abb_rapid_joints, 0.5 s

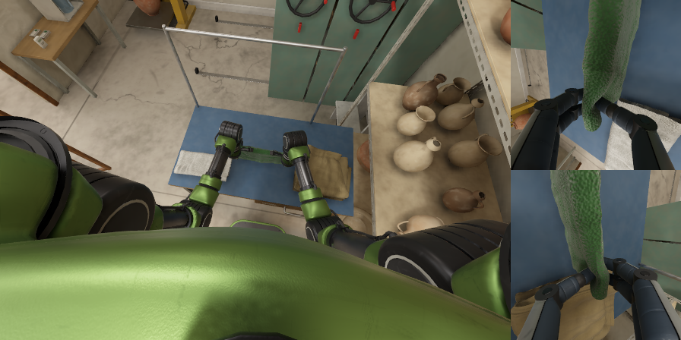R joints -20 4 89 4 -102 21, 513 -80 939, 50 0 -87, 87 0 50, 3, tips 0 -7 141, 12 13 146, -12 12 145. L joints -8 1 92 2 -103 9, 513 164 939, 49 0 -87, -87 0 -49, 3, tips 0 7 141, 12 -13 146, -12 -13 145. Torso joints 821. Base. Camera 88 9 1800, 35 6 -94, 16 -99 0
T_ROB_R: MoveAbsJ [-20.2,3.9,88.7,3.6,-102.1,20.6], vmax, fine, tool0;
T_ROB_R: g_MoveTo 2.5;
T_ROB_R: Set_thumb [0.0,-7.1,141.4];
T_ROB_R: Set_index [11.5,12.9,145.6];
T_ROB_R: Set_middle [-11.5,12.1,145.1];
T_ROB_L: MoveAbsJ [-8.5,0.7,92.4,1.7,-103.2,8.7], vmax, fine, tool0;
T_ROB_L: g_MoveTo 2.6;
T_ROB_L: Set_thumb [0.0,6.6,140.6];
T_ROB_L: Set_index [11.5,-13.4,145.6];
T_ROB_L: Set_middle [-11.5,-12.7,145.1];
Set_torso [820.8];
Set_base [0.0,0.0,0.0];

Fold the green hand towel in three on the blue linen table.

T_ROB_R: MoveAbsJ [-20.3,3.6,88.7,3.5,-101.4,20.6], vmax, fine, tool0;
T_ROB_R: g_MoveTo 0.0;
T_ROB_R: Set_thumb [0.0,8.1,133.5];
T_ROB_R: Set_index [11.5,-4.2,138.5];
T_ROB_R: Set_middle [-11.5,-3.8,138.1];
T_ROB_L: MoveAbsJ [-8.4,0.4,92.3,1.5,-102.5,8.6], vmax, fine, tool0;
T_ROB_L: g_MoveTo 0.0;
T_ROB_L: Set_thumb [0.0,-7.2,133.7];
T_ROB_L: Set_index [11.5,3.1,138.2];
T_ROB_L: Set_middle [-11.5,3.3,138.0];
